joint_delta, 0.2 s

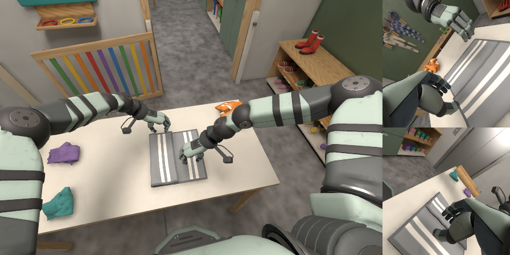R joints 105 42 51 117 21 -8 -105, 397 -75 94, 1 4 -100, 5 100 4, 32, tips 13 17 105, 18 62 105, 4 62 105, -10 61 102. L joints 101 12 39 66 3 -41 -97, 560 26 95, 2 -3 -100, 6 100 -3, 31, tips 13 -18 104, 17 -61 105, 3 -61 105, -10 -61 102. Torso joints 745. Base. Head -12 54. Camera 127 -16 689, 57 -12 -81, -21 -98 0

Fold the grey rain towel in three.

R518513482437511428467495t500504499i500496500m500498500r500500500 L529548500611494553489499t500500500i500501500m500501500r500500500 T501 B500500500
